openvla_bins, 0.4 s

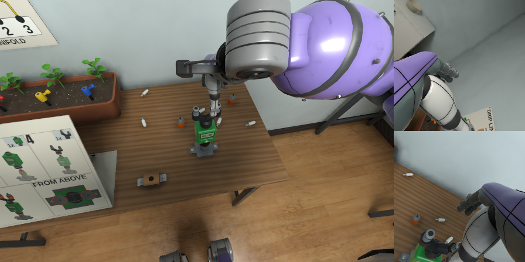R 33 -83 410, -5 53 84, -9 -84 53, 85, tips 15 -1 125, 24 97 126, 6 99 125, -10 40 66. L -447 -142 -36, -51 -66 55, 83 -55 10, 96, tips 15 12 123, 21 -106 124, 4 -106 125, -13 -107 122. Base. Head -13 58. Camera 562, 0 -53 -85

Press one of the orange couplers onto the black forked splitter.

165 89 154 129 104 185 180 128 129 128 128 124 128 128 123 128 128 128 128 128 128 128 128 128 128 255 128 128 128 128 128 128 128 128 128 128 128 128 128 128 128 128 128
